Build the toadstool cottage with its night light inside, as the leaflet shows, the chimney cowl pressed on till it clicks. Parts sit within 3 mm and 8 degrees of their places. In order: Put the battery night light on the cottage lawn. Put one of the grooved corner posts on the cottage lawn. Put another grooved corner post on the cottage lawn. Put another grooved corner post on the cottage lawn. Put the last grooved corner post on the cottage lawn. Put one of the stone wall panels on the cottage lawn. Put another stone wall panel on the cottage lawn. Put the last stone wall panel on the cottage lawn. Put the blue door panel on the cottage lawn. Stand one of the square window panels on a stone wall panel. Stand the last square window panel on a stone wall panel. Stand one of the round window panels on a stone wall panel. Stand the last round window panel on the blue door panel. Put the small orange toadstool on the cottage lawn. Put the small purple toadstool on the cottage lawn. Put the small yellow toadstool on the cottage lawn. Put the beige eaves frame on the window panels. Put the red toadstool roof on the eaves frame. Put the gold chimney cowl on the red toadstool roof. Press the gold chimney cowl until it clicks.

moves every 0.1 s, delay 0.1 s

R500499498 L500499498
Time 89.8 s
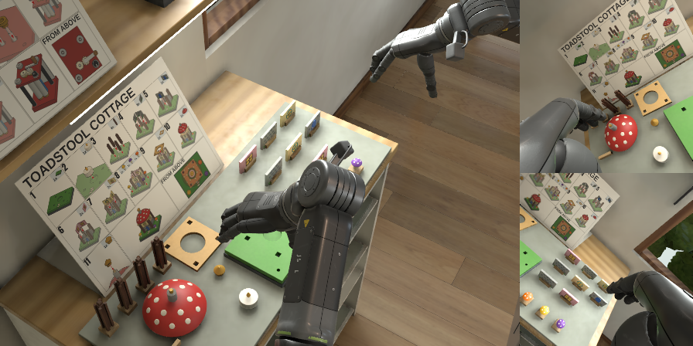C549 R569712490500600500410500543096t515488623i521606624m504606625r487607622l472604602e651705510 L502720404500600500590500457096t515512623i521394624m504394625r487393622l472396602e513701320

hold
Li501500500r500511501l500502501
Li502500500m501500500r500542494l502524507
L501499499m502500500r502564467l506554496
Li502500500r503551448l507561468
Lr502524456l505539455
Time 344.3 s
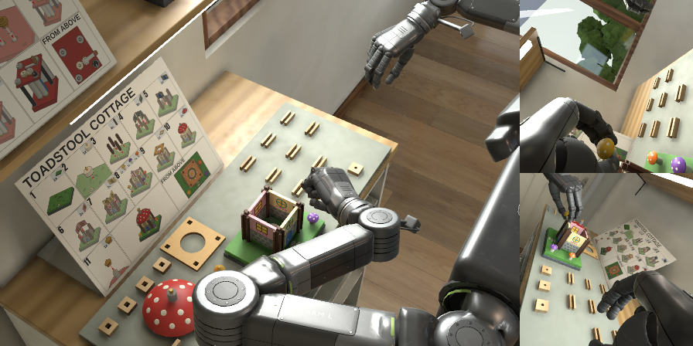C549 R568743528474595483420469449032t515524624i524571625m507570625r490541566l478539559e664706513 L524748447453581535517547413010t515464623i523439625m506439624r490459560l479460555e487711362

L485493479500484489500
L485493479500484489500e498499490
L485494480500484489500e498498490
L485496481500484490500
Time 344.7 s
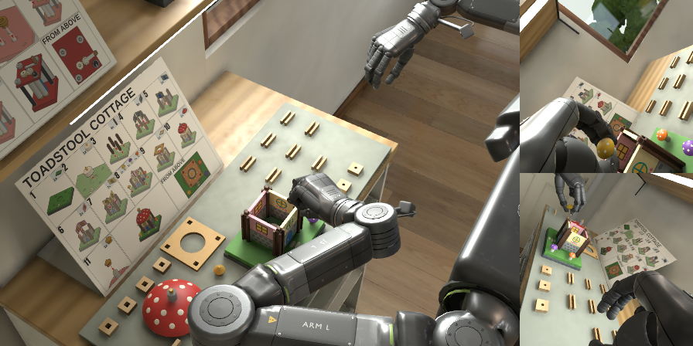C549 R568743528474595483420469449032t515524624i524571625m507570625r490541566l478539559e664706513 L519746439459588525543543420009t515463623i523439625m506439624r490459560l479460555e486711357

L486499483500484489500
L487500484500484489500
L488502486500484489500
L490504487499485489500
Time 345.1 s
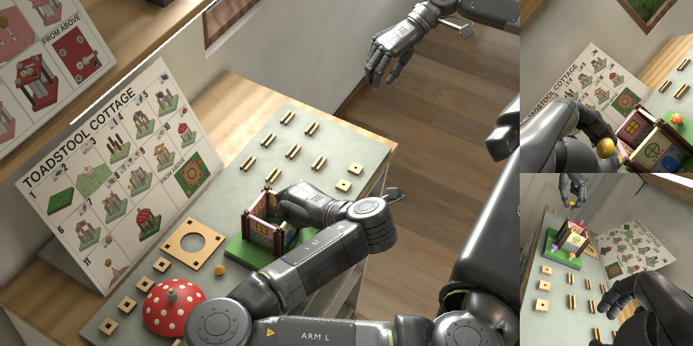C549 R568743528474595483420469449032t515524624i524571625m507570625r490541566l478539559e664706513 L514746432469593517566534433009t515463623i523439625m506439624r490459560l479460555e486713353

L491507489499484489500e499505498
L491509491500484489500e500499499
L493511493500484489500e500495502
L494513494500485489500e499494500
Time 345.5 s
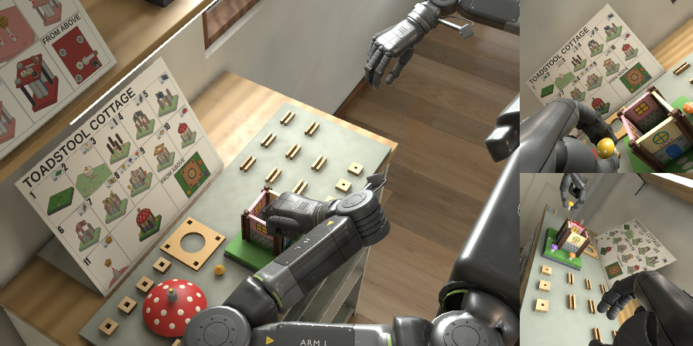C549 R568743528474595483420469449032t515524624i524571625m507570625r490541566l478539559e664706513 L510749428481598512584522450009t515463623i523439625m506439624r490459560l479460555e486714352

L495516495500484489500e500495503
L495517497500485490500e500495504
L497520498500488491500e501497504
L499523499500491494500e500505503
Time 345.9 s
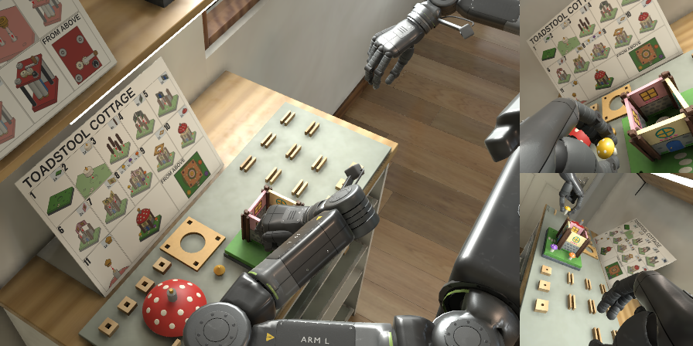C549 R568743528474595483420469449032t515524624i524571625m507570625r490541566l478539559e664706513 L509757426494599509595509469009t515463623i523439625m506439624r490459560l479460555e486712353

L499526499500495497500e501512502
L500530499e502517501
L500529499e502516500
L500526499
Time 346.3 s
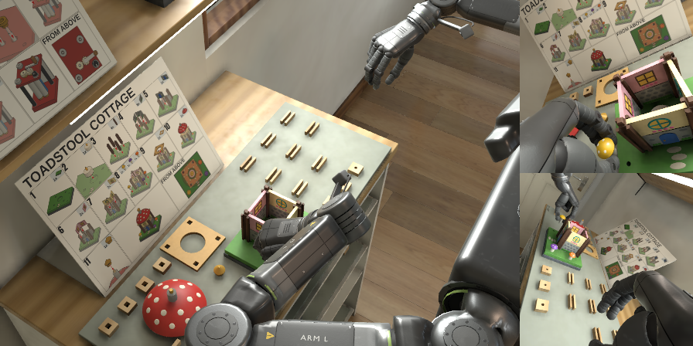C549 R568743528474595483420469449032t515524624i524571625m507570625r490541566l478539559e664706513 L509768426498600508597504475009t515463623i523439625m506439624r490459560l479460555e486718353

L500515499
hold
hold
hold
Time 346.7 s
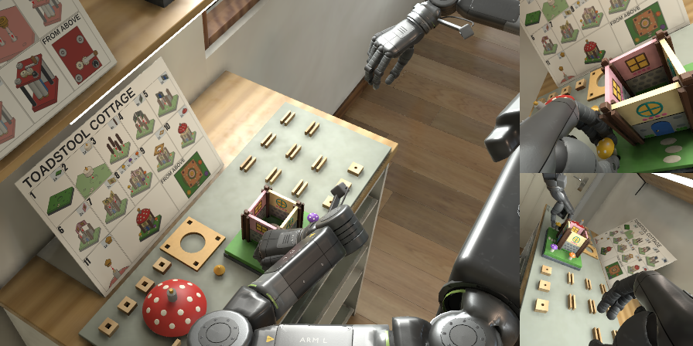C549 R568743528474595483420469449032t515524624i524571625m507570625r490541566l478539559e664706513 L509774426498600508597505475009t515463623i523439625m506439624r490459560l479460555e487720353

hold
hold
L500500499
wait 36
L500500498
L501502497
L501503497
L500503498
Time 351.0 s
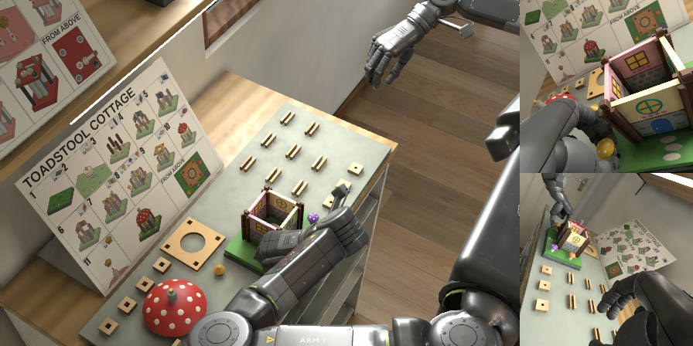C549 R568743528474595483420469449032t515524624i524571625m507570625r490541566l478539559e664706513 L509775426498600508597504475009t515463623i523439625m506439624r490459560l479460555e487721353

L500502499
L500503499
L500503499
L499503499
